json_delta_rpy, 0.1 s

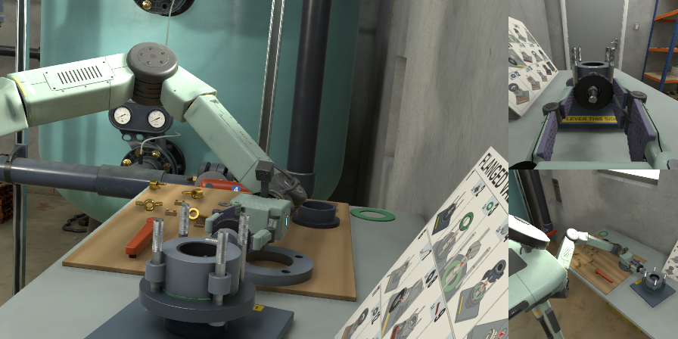R 731 -171 91, -18 -98 0, -98 18 0, 54. Base. Camera 836 -1078 376, -9 97 -20, 99 11 8

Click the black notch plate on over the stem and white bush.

{"arm": {"position": {"x": -0.2, "y": -1.9, "z": -1.0}, "grip": 0.39}}
